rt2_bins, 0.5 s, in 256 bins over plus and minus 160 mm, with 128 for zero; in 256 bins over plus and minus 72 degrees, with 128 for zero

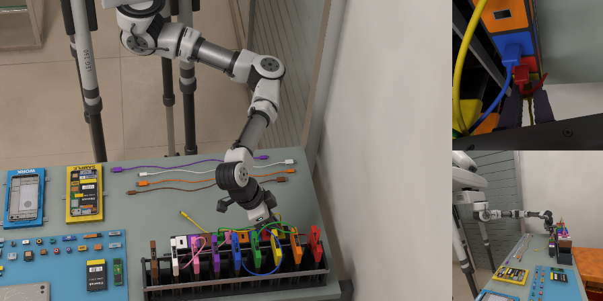R 808 195 97, 25 48 -84, -97 19 -17, 15. Base. Camera 1721 -283 1624, -60 22 -77, 31 95 3

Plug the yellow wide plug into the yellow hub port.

0 128 127 125 128 128 128 255 128 128 128
